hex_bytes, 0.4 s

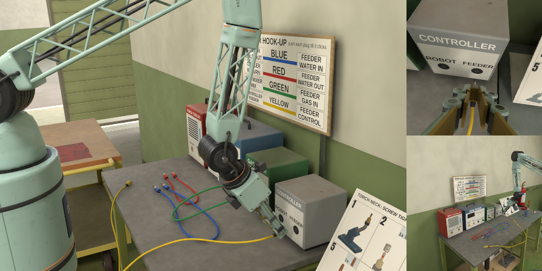R 189 641 1047, 50 83 23, 41 1 -91, 16. Camera 726, -2 31 95, 100 5 0

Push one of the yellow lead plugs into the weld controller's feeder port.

80F814847800800800FFF
